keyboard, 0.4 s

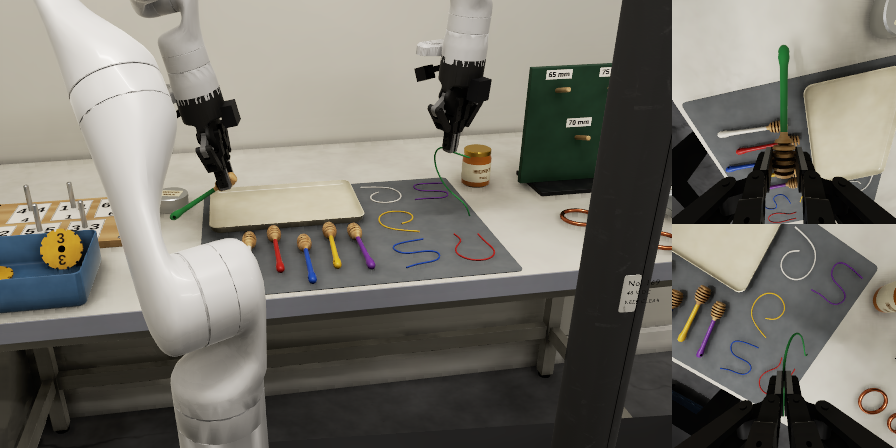R 201 367 1141, -7 100 5, 76 2 65, 1. L -200 403 1079, 20 98 6, 5 -7 100, 24. Camera 1348, -1 42 91, 100 1 0

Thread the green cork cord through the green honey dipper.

R> a18 r30 s2 i2 e1 j2 x1 L> d9 r17 s3 i11 e24 j1 x24
